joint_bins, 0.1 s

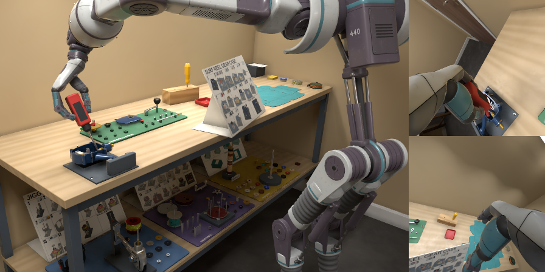R joints 119 21 -63 112 70 -114 81, 599 69 566, 0 0 -100, 100 0 0, 119, tips 21 -14 152, 30 130 154, 6 130 155. L joints 52 101 -55 92 78 -88 89, 361 820 171, -33 -31 -89, 20 -94 26, 36, tips 21 -29 153, 29 -85 154, 6 -86 154. Torso joints 500. Base. Camera -923 989 584, 83 -42 -37, -44 -90 3

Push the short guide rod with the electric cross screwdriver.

128 128 128 127 128 128 128 255 128 128 128 128 128 128 128 128 128 129 137 120 137 128 143 136 45 128 128 128 128 128 128 128 128 128 128 128 128 128
